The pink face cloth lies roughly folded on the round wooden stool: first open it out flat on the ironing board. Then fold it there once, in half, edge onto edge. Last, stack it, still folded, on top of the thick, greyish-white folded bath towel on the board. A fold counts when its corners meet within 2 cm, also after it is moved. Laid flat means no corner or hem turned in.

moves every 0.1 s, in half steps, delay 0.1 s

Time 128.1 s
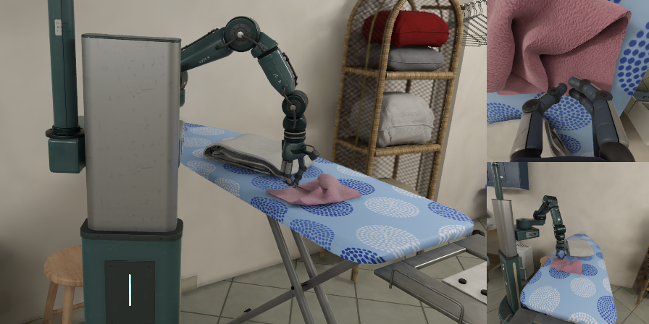C517 R541610582508600506424510436005t500490622i510509623m490509623e499511583

R546490510493508508500t500488500
R553494510493510508500i500507500
R540510507495508506500
R521524504
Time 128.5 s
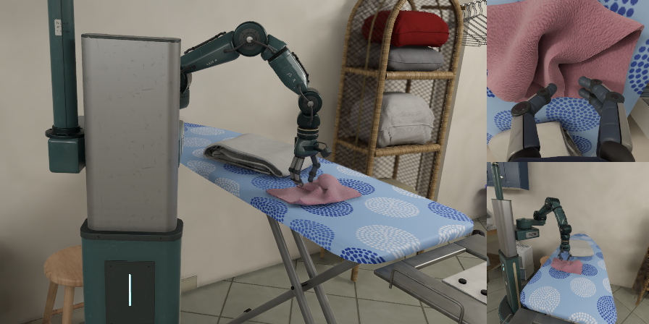C517 R551608584502600502420503441032t500476622i510522623m490523623e507516585

R506528501500502500500
R499526498
R497516500
hold
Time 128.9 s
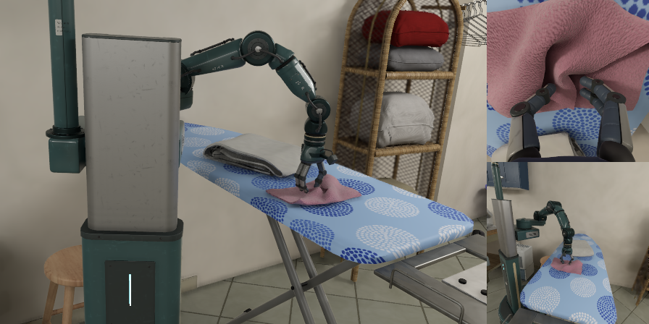C517 R553614585501600501419502442033t500476622i510523623m490524623e509519585

hold
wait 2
Rt500504500i500495500m500495500
hold
Rt500504500m500495500
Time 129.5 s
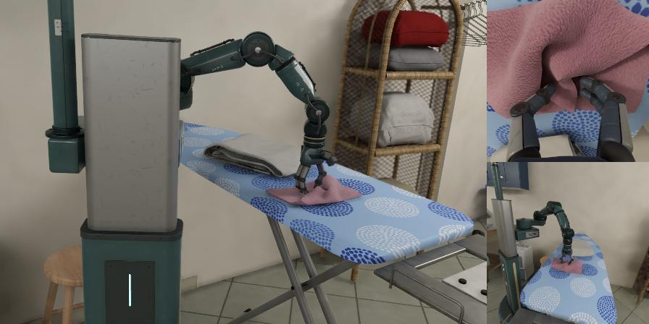C517 R553614585502600501419502442030t500477622i510522623m490522623e509519585

Rt500505500i500495500m500495500
Ri500495500m500495500
Rt500501500i500495500m500495500
Ri500495500m500494500
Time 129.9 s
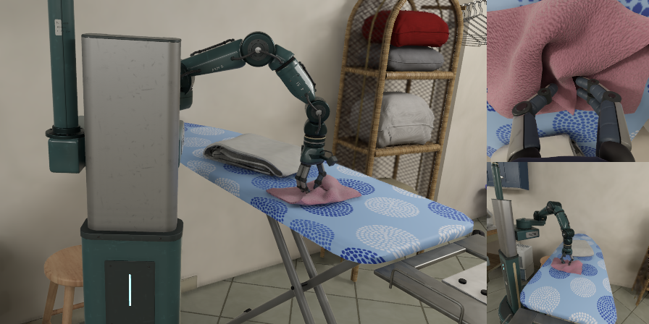C517 R553614585502600501419503442024t500479622i510516623m490519624e509519585

Ri500495500m500494500
Ri500495500m500493499
Ri500495500m500492499
Rt500501500i500495500m500492499
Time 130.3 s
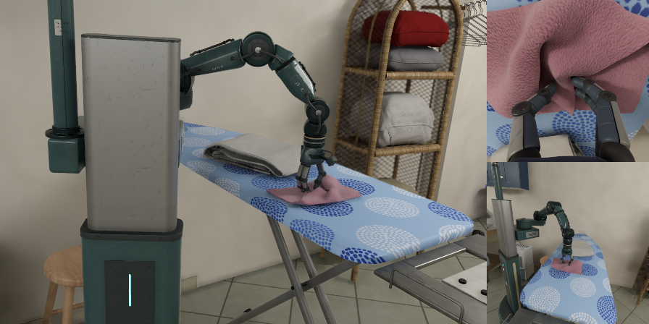C517 R553614585502600501419502442021t500478622i510511623m490516624e509519585

Ri500495500m500492499
Ri500494500m500492499
Rt500501500i500494500m500492499
Ri500494500m500492499
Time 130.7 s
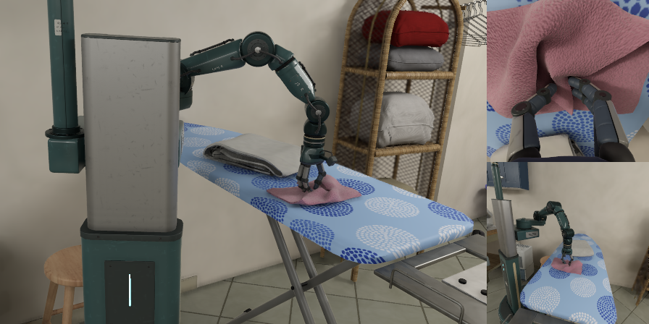C517 R553614585502600501419502442017t500477622i510506624m490511625e509519585

Rt500501500i500493499m500491499
Rm500491498
Rm500490498
Rt500511497i500491496m500489495
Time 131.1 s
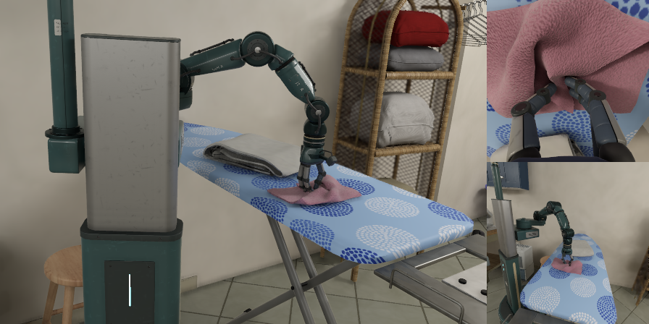C517 R553614584502600501419502442013t500477622i510502624m490507625e509519585

Rt500523491i500483490m500481489
Rt500533483i500476484m500474483
Rt500528484
Rt500520488m500486491
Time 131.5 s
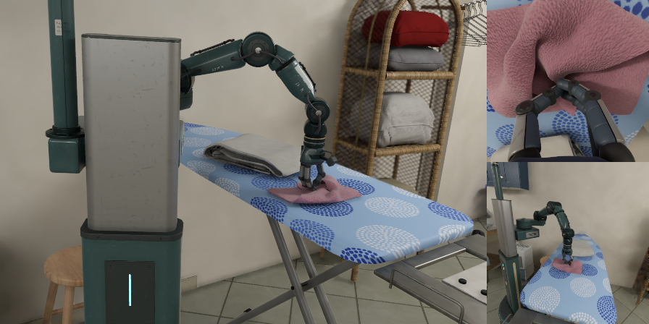C517 R553615585502600501419502442000t500491618i510491618m490492618e509519585

Rt500514492i500490493m500489494
Rt500511494
Rt500512493m500490494
Rt500514494
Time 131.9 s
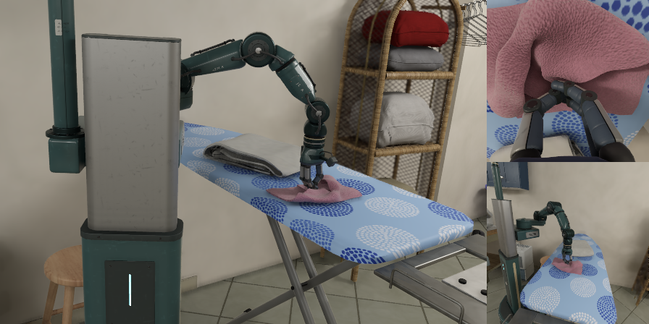C517 R553615585502600501419502442000t500501614i510486616m490487616e509520585

hold
Rt500471511i500513507m500512507
Rt500445507m500511506
hold
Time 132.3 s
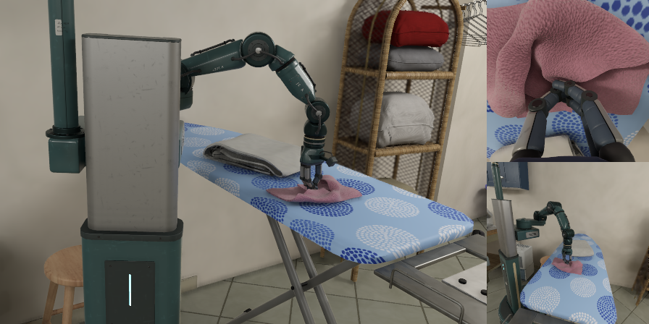C517 R553615585502600501419502442000t500496619i510489618m490489619e509519585

hold
R498488501497500500500t500479500i500511504m500511504
R500470503494500499500t500507498i500534501m500535501
R498446501489500496500t500516498
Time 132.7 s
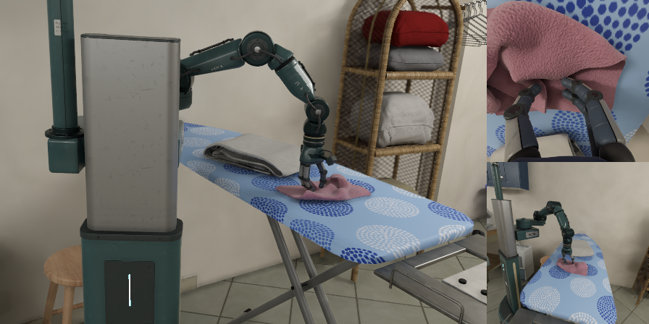C517 R553612585502600500419502442034t500452623i510501624m490501624e508517585

R499430498487500493500i500525499
R499422496481500489500t500505500m500512499
R499422496479500486500
R502424496478500484500
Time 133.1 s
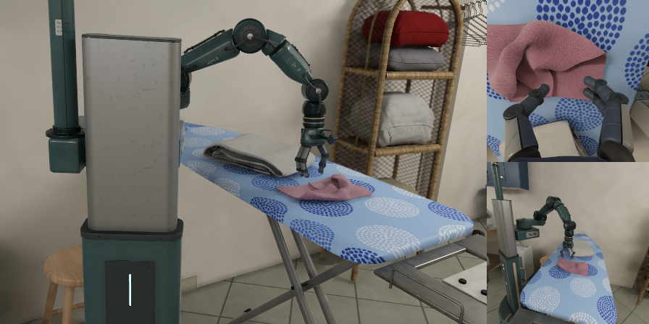C517 R553599584507599490419500442048t500467622i510529624m490530623e502510588

R504428495478500484500
R502442496480500487500
R500458497487500493500
R499478498494500495500
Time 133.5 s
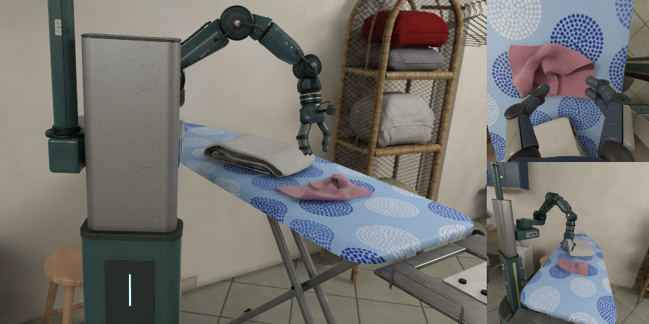C517 R554584583518595475419500441050t500467622i510531623m490531623e493503592

R499492498
hold
hold
R506514505505500504500t500504500i500496500m500496500
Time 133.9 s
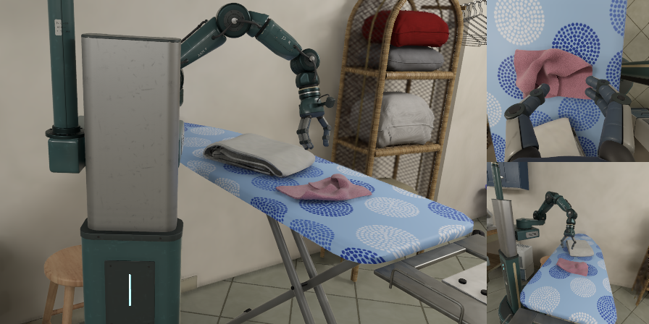C517 R554581583521594472419500441050t500467622i510531623m490531623e491502593

R514532515510502507500t500505500i500495500m500495500
R526552523517504512500t500505500i500495500m500495500
R533568533523504517500t500505500i500495500m500495500
R538578536526504518500t500504499i500497499m500497499
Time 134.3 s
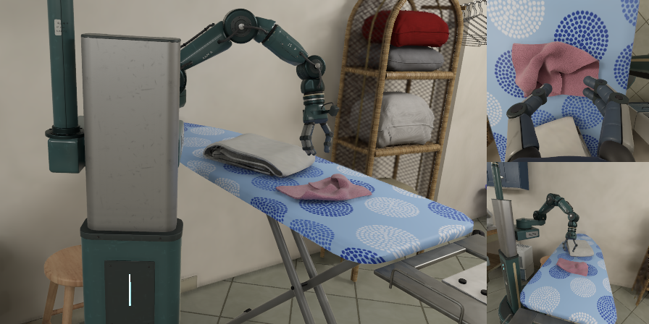C517 R558588586515597479418500443042t500471622i510528624m490528623e498507593

R537580535526504518500t500514497i500489498m500490498
R526566528523504513500t500505499i500496499m500496499
R515552516515502506500t500511497i500491498m500491498
R506540508508500504500t500495501i500504501m500503501
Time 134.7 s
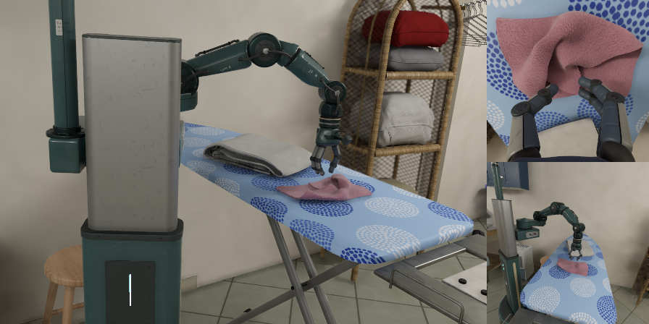C517 R566606595501600497416499446025t500481621i510520622m490520622e515523590

R502534506504500502500
R501532502t500493502
R500528500
R499516498i500501500
